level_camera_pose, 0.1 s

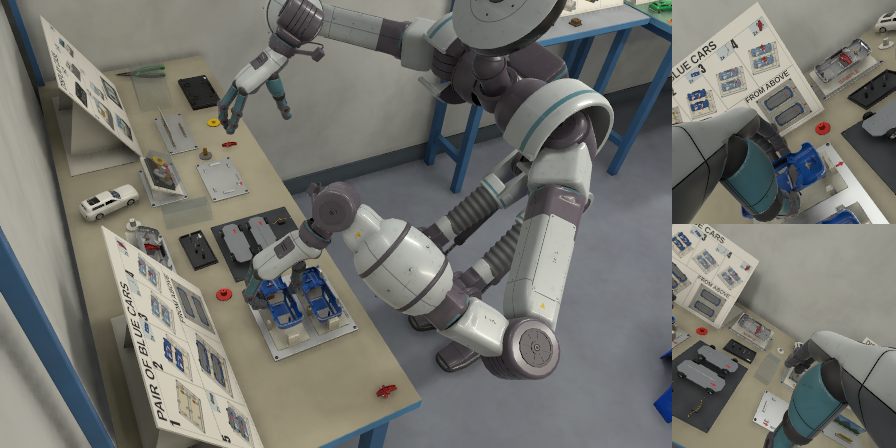R -144 758 1116, 0 100 0, -90 0 -44, 119, tips 21 -14 152, 30 130 154, 6 130 155. L -74 923 730, 0 100 0, 90 0 45, 51, tips 22 -22 153, 34 -93 155, 10 -93 154. Base. Camera 998, 4 70 71, 100 -5 0
R464689529500600500410500456119t500500500i500500500m500500500 L481731432500600500590500545051t500500500i500500500m500500500 B500500500

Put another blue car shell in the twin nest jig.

L481732432501600500590499545036t501487498i499506499m500507498
